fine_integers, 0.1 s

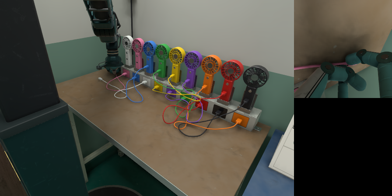R 455 427 -2, 31 40 -86, 53 68 51, 22, tips 0 29 106, 12 7 137, -13 7 137. Base. Camera -181 -419 439, 64 58 -50, 68 -73 1
45467,42716,-177,9336,27203,7478,2190,0,2897,10645,1243,718,13687,-1250,722,13683,0,0,0

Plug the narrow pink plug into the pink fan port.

45441,42680,-229,9339,27212,7460,7,0,2897,10445,32,-31,12560,50,-78,12483,7,0,-4
